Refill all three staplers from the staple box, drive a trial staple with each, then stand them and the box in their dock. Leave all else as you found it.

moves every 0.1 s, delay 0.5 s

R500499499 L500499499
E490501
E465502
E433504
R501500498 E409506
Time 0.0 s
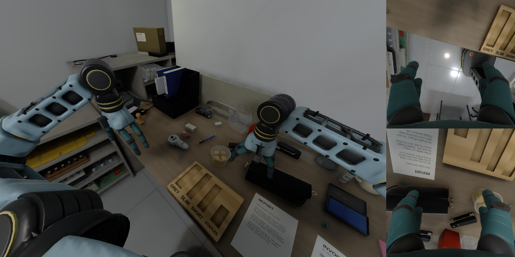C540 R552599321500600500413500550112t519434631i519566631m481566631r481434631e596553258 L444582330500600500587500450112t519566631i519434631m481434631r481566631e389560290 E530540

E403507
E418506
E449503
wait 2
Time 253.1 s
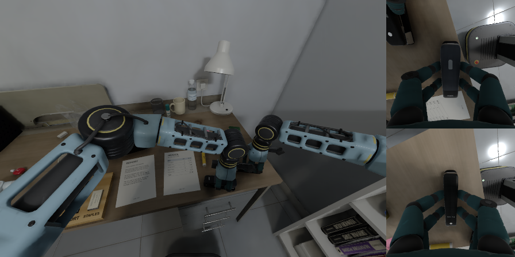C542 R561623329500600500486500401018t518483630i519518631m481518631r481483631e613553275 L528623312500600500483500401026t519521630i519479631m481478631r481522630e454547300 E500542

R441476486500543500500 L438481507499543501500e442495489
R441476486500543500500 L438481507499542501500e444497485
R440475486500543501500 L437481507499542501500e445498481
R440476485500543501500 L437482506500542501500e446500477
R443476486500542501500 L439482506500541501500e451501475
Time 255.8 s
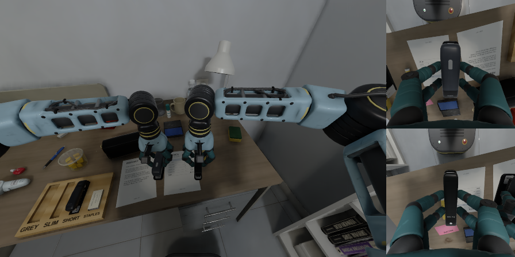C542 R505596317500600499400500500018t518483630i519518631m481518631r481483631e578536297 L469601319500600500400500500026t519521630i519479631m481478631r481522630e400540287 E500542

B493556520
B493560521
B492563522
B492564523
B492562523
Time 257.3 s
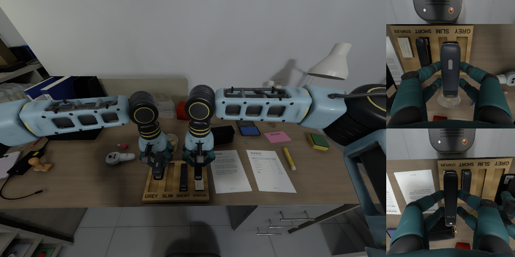C542 R505595317500600500400500500018t518483630i519518631m481518631r481483631e582536297 L470601320501600500400501500026t519521630i519479631m481478631r481522630e404540287 E500542

Rt500508497i500484493
hold
hold
hold
hold
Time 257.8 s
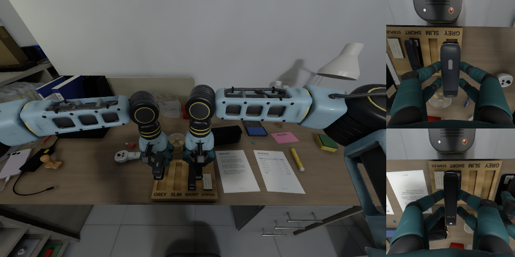C542 R505596317500600499400500500018t518483630i519518631m481518631r481483631e578536297 L470601319500600500400500500026t519521630i519479631m481478631r481522630e400540287 E500542

L501509499
L500520500
L500532500
L499537500
L500533500
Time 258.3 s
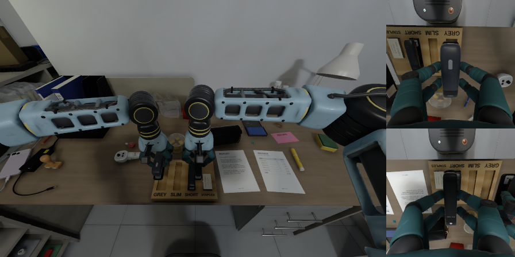C542 R505595317500600500400500500018t518483630i519517631m481518631r481483631e579536297 L470601319500600500400500500026t519521630i519479631m481478631r481522630e401540287 E500542

L500525499
L500514499
hold
hold
hold
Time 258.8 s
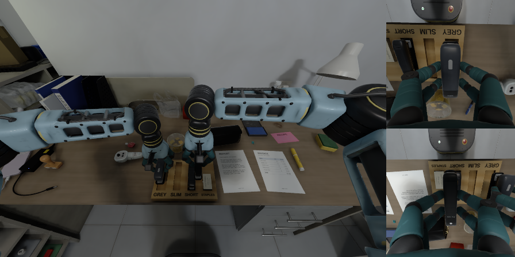C542 R505595317500600500400500500018t518483630i519517631m481518631r481483631e579536297 L470613320500600500400500500026t519521630i519479631m481478631r481522630e401545288 E500542

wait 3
L500500499
L500502498500501500500
L499505498
L499506498
L499506498
L500506498e501501501
L500506499e503500502
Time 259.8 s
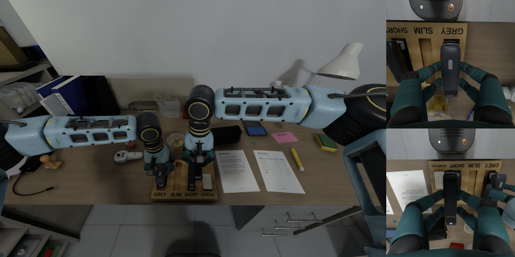C542 R505595317500600500400500500018t518483630i519517631m481518631r481483631e579536297 L469617320500600500400500500026t519521630i519479631m481478631r481522630e401547289 E500542

L501506499
L500506499
L500506499
L500506499
hold
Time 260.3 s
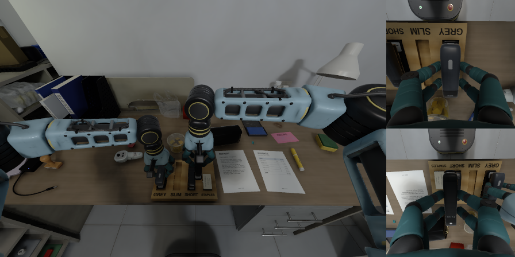C542 R505596317500600500400500500018t518483630i519517631m481518631r481483631e579536297 L469621320500600500400500501026t519521630i519479631m481478631r481522630e401548289 E500542

hold
hold
L501501499500501500500t500496499i500508498m500508498r500492498
Lt500499500i500501500m500501500r500499500
Lt500502500i500498500m500498500r500502500
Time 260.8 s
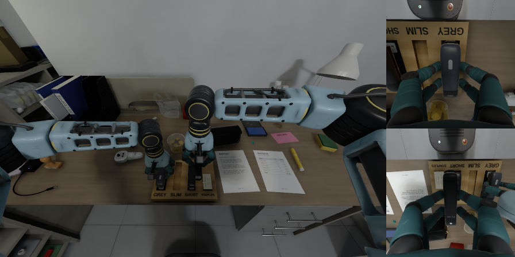C542 R505596317500600500400500500018t518483630i519517631m481518631r481483631e579536297 L469623320500600500400500501026t519521630i519479631m481478631r481522630e401549289 E500542

Lt500504500i500496500m500496500r500504500
Lt500508500i500492500m500492500r500507500
Ri500485494m500484493r500515494 Lt500508500r500507500
Lt500505500r500505500
hold
hold
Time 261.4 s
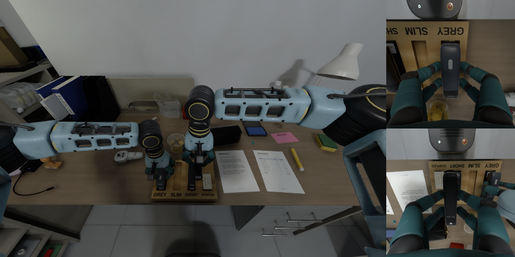C542 R505596317500600500400500500018t518483630i519517631m481518631r481483631e579536297 L469624320500600500400500501030t519523631i519477631m481477631r481524631e401549289 E500542

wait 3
L500484499
L498467499
L488453497
R499500499 L476447495
R492507500 L463448493e473483471
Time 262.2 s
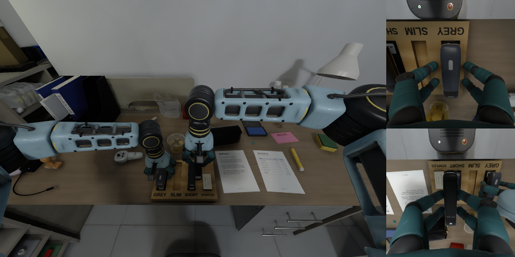C542 R505596317500600500400500500018t518483630i519517631m481517630r481483631e579536297 L469624320500600500400500501045t519531631i519470631m481469631r481531631e401549289 E500542

R483517501 L455451492
R473528503 L458460492
R466536504 L467470494
R463539505 L480483496
R464538504 L491492498
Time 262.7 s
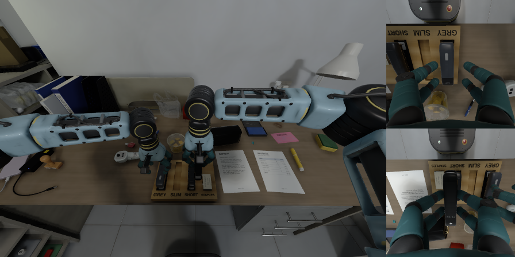C542 R504596317500600500400500500018t518483630i519517631m481517630r481483631e578537297 L462606319501600500400501501045t519531631i519470631m481469631r481531631e394543282 E500542

R471531503
R478523502e475512502
R488513500e484505501
hold
hold
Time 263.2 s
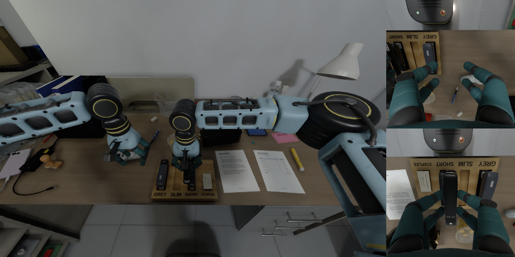C542 R492609319501600499400501500018t518483630i519517631m481517630r481483631e564544301 L450594317501600500400501501045t519531631i519470631m481469631r481531631e387541272 E500542

hold
hold
hold
hold
R501500499
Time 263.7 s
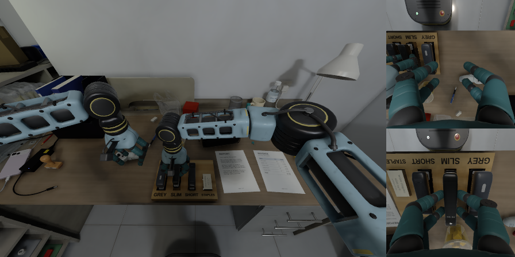C542 R484618320500600499400500500018t518483630i519517631m481517630r481483631e557548302 L449594317500600500400500501045t519531631i519470631m481469631r481531631e387541272 E500542

R501503499
R501505500
R501506500
R501506500
R501506499
R501506499
R501506499
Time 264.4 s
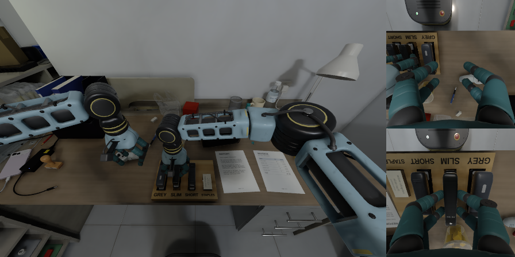C542 R484619320500600499400500500018t518483630i519517631m481517630r481483631e557548302 L449594317500600500400500501045t519531631i519470631m481469631r481531631e387541272 E500542

R501506499
R501506499
R501505499
R501503499
hold
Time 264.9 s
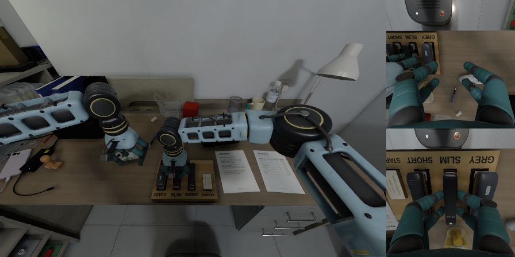C542 R484622320500600499400500500018t518483630i519517631m481517630r481483631e557550302 L449594317500600500400500501045t519531631i519470631m481469631r481531631e387541272 E500542

hold
Rt500506499i500490497m500490497r500511496
Rt500501499i500498499m500498499r500502499
Rt500498500i500502500m500501500r500498500
Rt500496500i500503500m500503500r500496500
Rt500493500i500507500m500506500r500493500
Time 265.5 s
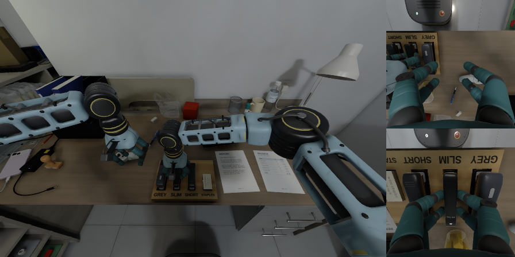C542 R484624320500600500400500500020t518482630i519518631m481519630r481482631e557551302 L449594317500600500400500501045t519531631i519470631m481469631r481531631e387541273 E500542

R501500499t500493500i500508500m500509500r500492500
Ri500506500m500506500r500495500
hold
Rr500499500
hold
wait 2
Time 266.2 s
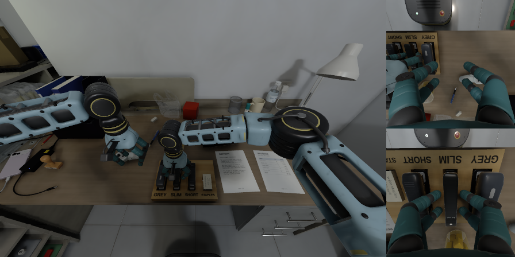C542 R485624320500600500400500500036t518474631i519526631m481526631r481474631e557551302 L449594317500600500400500501045t519531631i519470631m481469631r481531631e387541272 E500542

R501484499
R502468498
R508454492e513475497
R515448484
R524446476
R530449471500500500500
R529458472
R523469477
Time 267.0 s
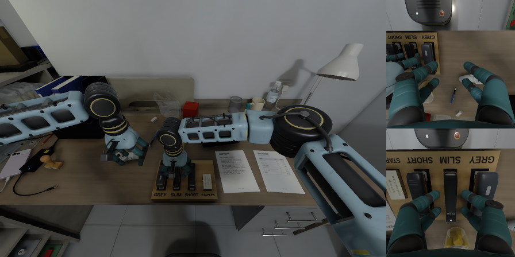C542 R485618319500600500400500500037t518474631i519527631m481527631r481473631e559547302 L449594317501600500400501501045t519531631i519470631m481469631r481531631e387541272 E500542

R514482486
hold
hold
hold
hold
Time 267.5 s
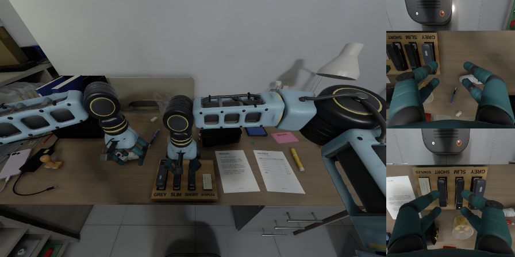C542 R495596310499600501400499500037t518474631i519527631m481527631r481473631e572536299 L449594317501600500400501501045t519531631i519470631m481469631r481531631e387541272 E500542

hold
hold
hold
hold
hold
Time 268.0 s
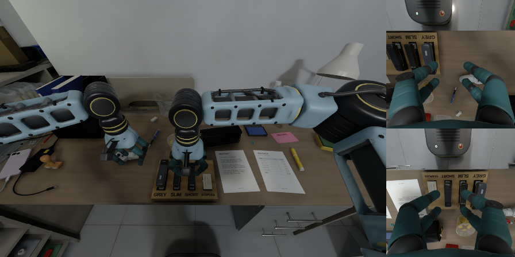C542 R497593307500600500400500500037t518474631i519527631m481527631r481473631e573535298 L449594317500600500400500501045t519531631i519470631m481469631r481531631e387541272 E500542

hold
hold
hold
hold
hold
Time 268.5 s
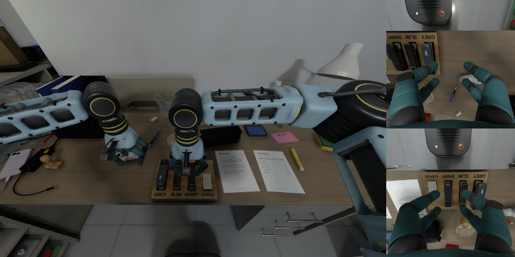C542 R497593307500600500400500500037t518474631i519527631m481527631r481473631e573535298 L449594317500600500400500501045t519531631i519470631m481469631r481531631e387541272 E500542

R501499499
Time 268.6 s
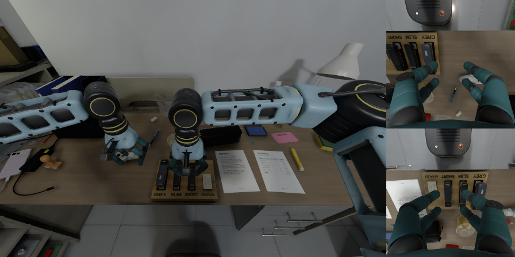C542 R497593307500600500400500500037t518474631i519527631m481527631r481473631e573535298 L449594317500600500400500501045t519531631i519470631m481469631r481531631e387541272 E500542

done
